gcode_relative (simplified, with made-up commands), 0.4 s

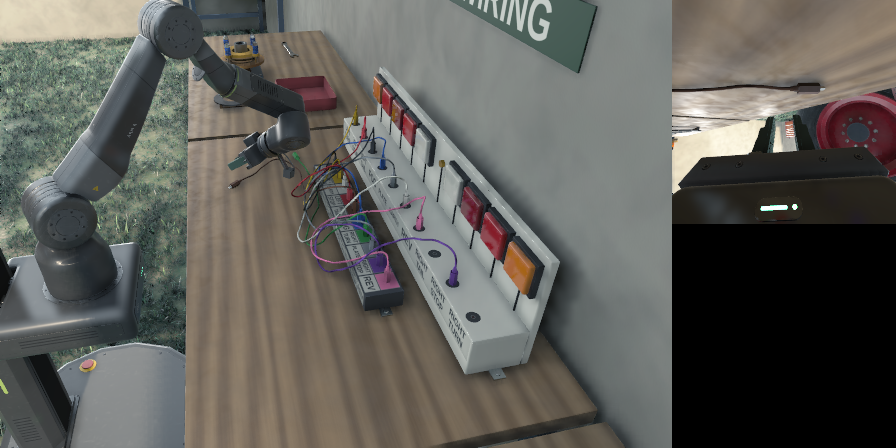R 431 302 832, -65 50 -57, -61 -80 0, 25. Base. Camera 407 -982 1520, 19 79 -58, 97 -23 0

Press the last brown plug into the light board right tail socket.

G91 G1 X0.2 Y-4.4 Z0.1 A-0.5 B-0.4 C12.7 S24.8
